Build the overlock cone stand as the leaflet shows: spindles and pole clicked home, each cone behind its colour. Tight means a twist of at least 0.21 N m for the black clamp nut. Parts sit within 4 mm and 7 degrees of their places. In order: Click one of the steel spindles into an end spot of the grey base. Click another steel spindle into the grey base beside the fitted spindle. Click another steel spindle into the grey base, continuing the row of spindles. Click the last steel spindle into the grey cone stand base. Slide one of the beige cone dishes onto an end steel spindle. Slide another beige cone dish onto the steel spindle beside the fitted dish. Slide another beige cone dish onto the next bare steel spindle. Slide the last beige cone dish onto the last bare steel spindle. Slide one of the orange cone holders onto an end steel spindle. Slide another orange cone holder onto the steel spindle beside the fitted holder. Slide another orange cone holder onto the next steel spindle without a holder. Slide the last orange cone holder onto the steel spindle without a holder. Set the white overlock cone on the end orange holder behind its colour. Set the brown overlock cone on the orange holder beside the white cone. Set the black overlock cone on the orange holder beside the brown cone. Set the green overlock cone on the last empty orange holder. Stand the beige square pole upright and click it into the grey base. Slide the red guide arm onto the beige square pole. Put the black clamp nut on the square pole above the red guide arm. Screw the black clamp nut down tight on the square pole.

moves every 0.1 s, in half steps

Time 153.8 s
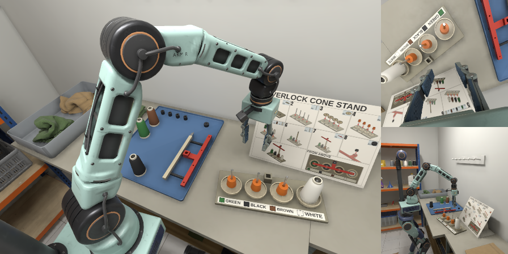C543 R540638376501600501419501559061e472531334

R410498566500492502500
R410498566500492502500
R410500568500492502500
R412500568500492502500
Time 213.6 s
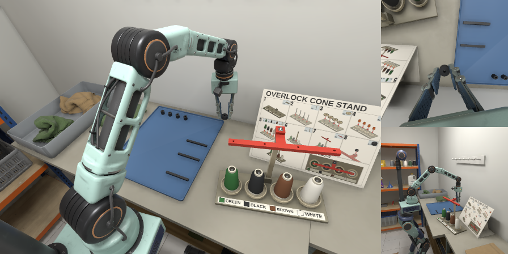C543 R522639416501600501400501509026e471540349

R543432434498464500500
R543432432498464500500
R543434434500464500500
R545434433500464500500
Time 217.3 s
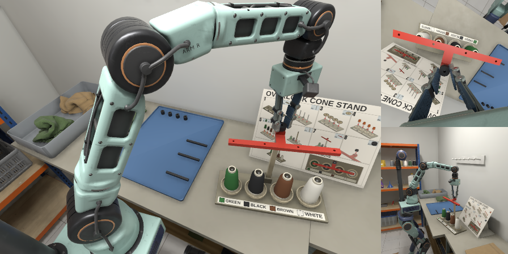C543 R556606362501600501402501479026e477530322

R500504500502606500500
R500504500502606500500
R500504500500604502500
R500504500500604502500
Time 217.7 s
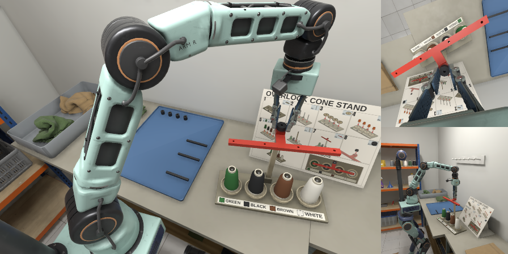C543 R556606362501600501416500555026e476530325

R500504500500606500500
R500504500500606500500
R500504500500606502500
R500502500502606502500
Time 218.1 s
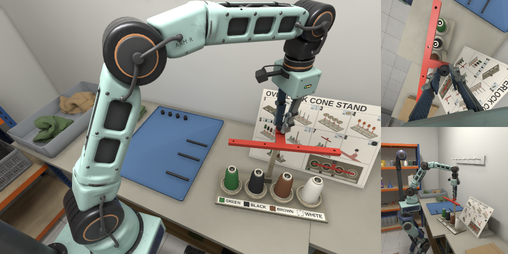C543 R556606361501600501480499598026e475530328

R500502500502604500500
R500502500500604500500
R500502500500604502500
R500502500502604502500
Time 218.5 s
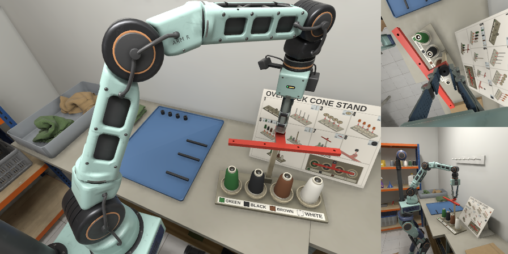C543 R556607361501600501555499583026e473531332

R500502502502602500500
R500502502500604500500
R500502500500604500500
R500502500502602500500
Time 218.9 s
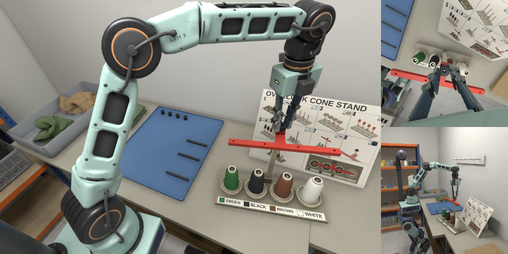C543 R556607361501600501598499520026e472532336

R500502500502602500500
R500502500500604500500
R500502500500606500500
R500502500500598500500
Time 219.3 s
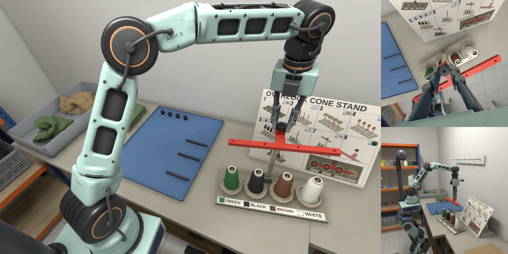C543 R556607361501600501584500446026e471533339

R500502502500560500500
R500502502500522500500
hold
hold
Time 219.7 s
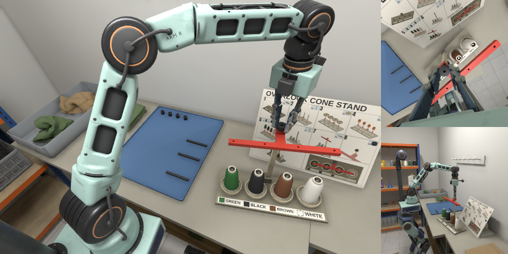C543 R556607362501600501573500431026e470534341

R500502500500498500510
hold
hold
hold
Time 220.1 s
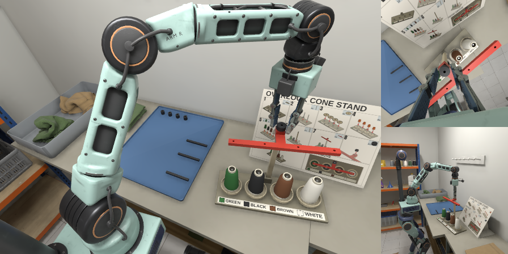C543 R556607362501600501573500432036e470534341

R500498500500492500500
R500498500500454500500
R500500500500414500500
R502500498500396500500
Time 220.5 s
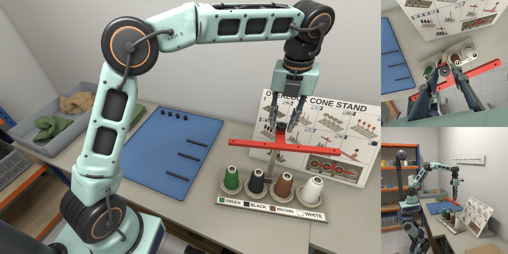C543 R556607362501600501595500469036e471533339

R500500500500392500500
R500500500500392500500
R500500500500392498500
R500500500500392498500
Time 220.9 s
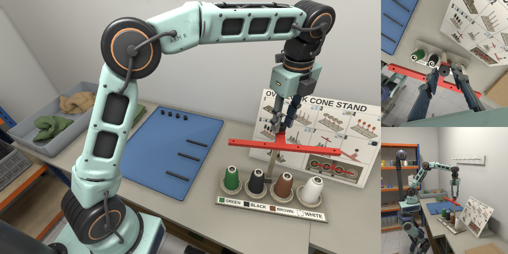C543 R556607362501600501587498549036e472531335

R500500500498392500500
R500500500498392500500
R500500500500392500500
R500500500500390500500
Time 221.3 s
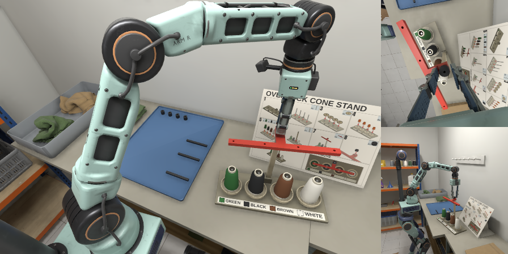C543 R556607362501600501524499597036e473531331

R500500500500392500500
R500500500500392500500
R500500500500392500500
R500500500500392500500
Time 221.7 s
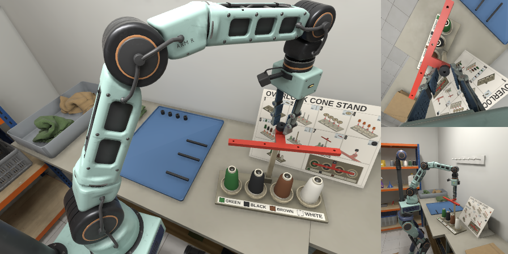C543 R556607362501600501445499584036e475530327

R500500500500392500500
R500500500500392498500
R500500500500390498500
R500500500498390500500
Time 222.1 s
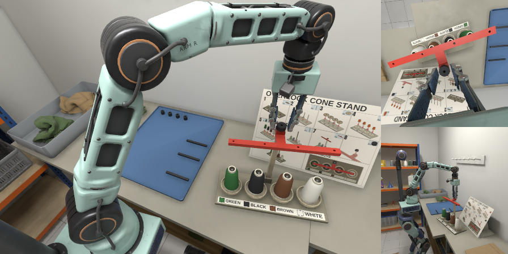C543 R556607362501600501401501517036e476530324

R500500500498390500500
R500500500500392500500
R500500500500392500500
R500500500500392500500
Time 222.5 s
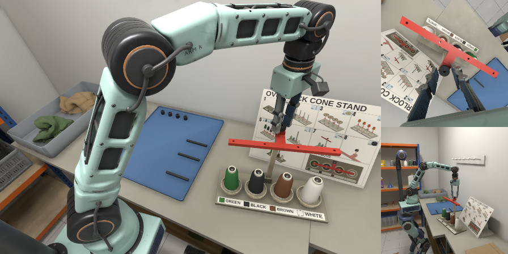C543 R556607362500600501421501438036e478530321

R500500500500392500500
R500500500500392498500
R500500500500390498500
R500500500500392500500
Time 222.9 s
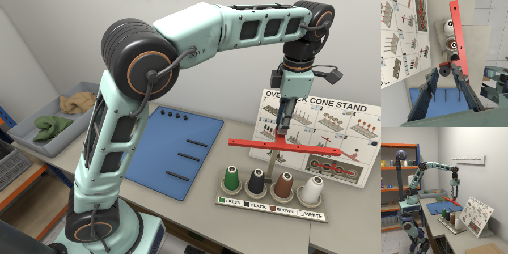C543 R556607362501600501491501400036e479530318

R500500500500400500500
R500500500500436500500
hold
R500502500500498500500
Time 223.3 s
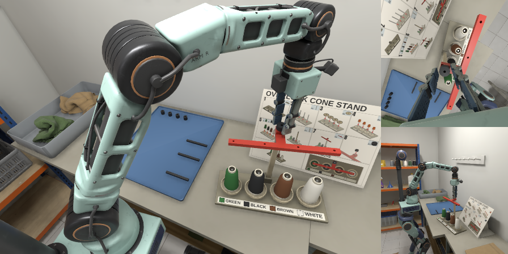C543 R556607362501600501529501404036e480530316

R500502500500500500464
R500500500
hold
hold
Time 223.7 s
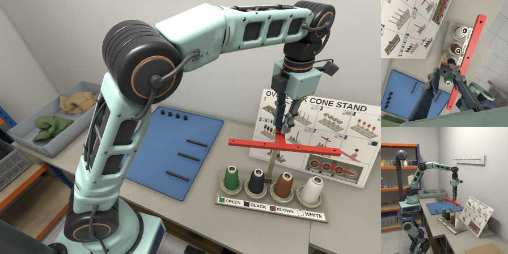C543 R556607361501600501529501404027e480530316

hold
hold
R500500502500508500500
R500500502500546500500
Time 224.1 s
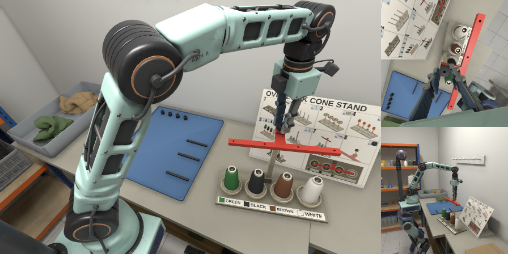C543 R556607361501600501523501403027e480530316

R500500500500586500500
R500500500500604500500
R500500500500610500500
R500500502502608500500
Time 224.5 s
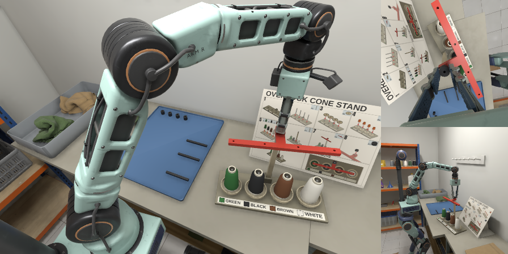C543 R556607361501600501448501415027e479530319

R500500502502608500500
R500500502502610500500
R500500500502610500500
R500500500502608500500
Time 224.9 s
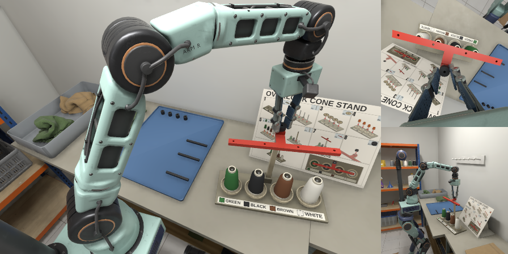C543 R556607361501600501402501480027e477530322

R500500502502610500500
R500498502502608500500
R500498502502608500500
R500498500502610500500
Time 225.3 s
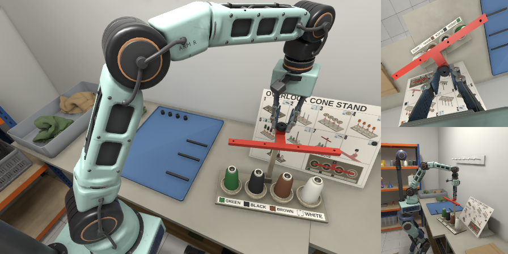C543 R556607361501600501419500559027e476530326

R500498500502610500500
R500498502500608500500
R500498502500608500500
R500498500502608500500
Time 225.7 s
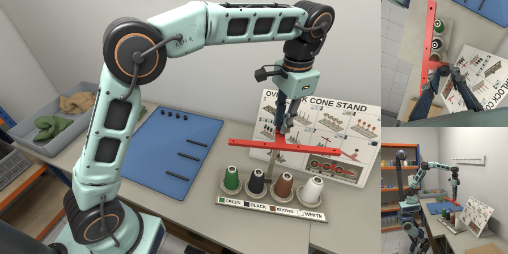C543 R556607362501600500488500599027e474530329

R500498500502608500500
R500498500502610500500
R500498500502608500500
R500498500502608500500
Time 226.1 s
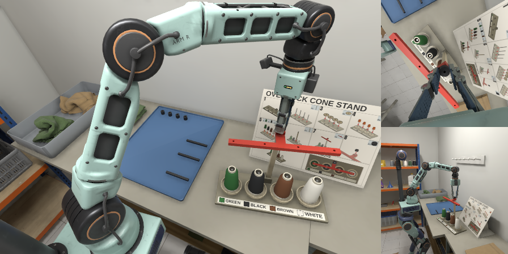C543 R556607362501600500564499577027e473531333

R500498500502610500500
R500498500502608500500
R500498500502608500500
R500498500502610498500
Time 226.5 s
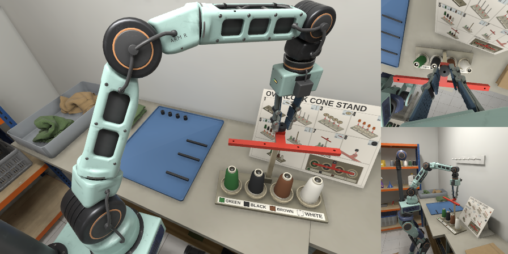C543 R556607362500600501600500505027e472532337

R500498500500610498500
R500498500500608500500
R500498500500602500500
R500496500500562498500
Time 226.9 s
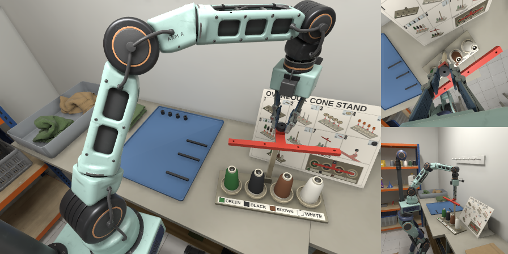C543 R556607362500600501576500435027e471534341

R500496500500522498500
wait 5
R500494500
hold
hold
R500492500500500500510
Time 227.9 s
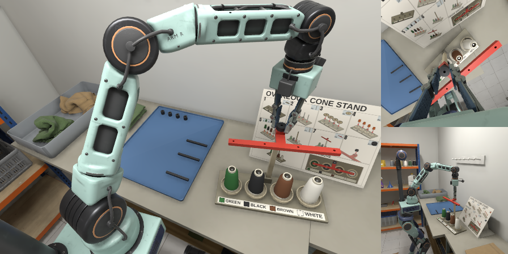C543 R556607362500600501573500432027e470534341

R500492500500500500509
hold
hold
R500504500500476498500
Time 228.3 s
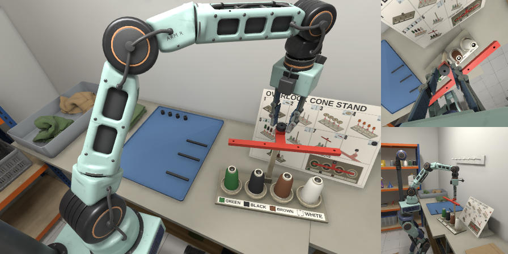C543 R556606362500600501573501432036e471534341

R498502500500432498500
R498500498500402500500
R500500498498394500500
R502502500498394500500
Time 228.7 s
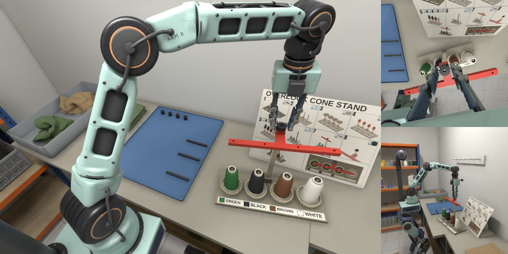C543 R556606361501600501599499489036e471532337

R500500502500394500500
R500500500500394500500
R500500498500394500500
R500500500500394500500
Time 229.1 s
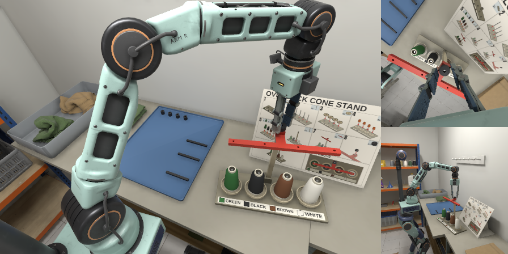C543 R556606361501600501577499564036e473531334

R500500502500394500500
R500500500500394500500
R500500500500392500500
R500500500500394498500
